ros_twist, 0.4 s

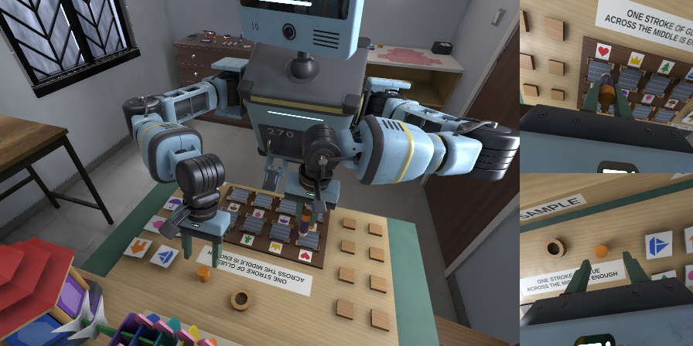R 615 -108 923, 24 0 -97, 0 -100 0, 58. L 460 97 954, 0 0 -100, 0 -100 0, 24. Base. Camera 880 101 1434, -74 -22 -64, -30 95 2

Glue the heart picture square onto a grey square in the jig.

right_twist: {linear: {x: -0.189, y: -0.125, z: -0.011}, angular: {x: -0.01, y: 0.30, z: -0.02}}
right_gripper: {position: 0.058}
left_twist: {linear: {x: 0.000, y: 0.000, z: 0.000}, angular: {x: 0.00, y: 0.00, z: 0.00}}
left_gripper: {position: 0.015}
cmd_vel: {linear: {x: 0.000, y: 0.000}, angular: {z: 0.000}}
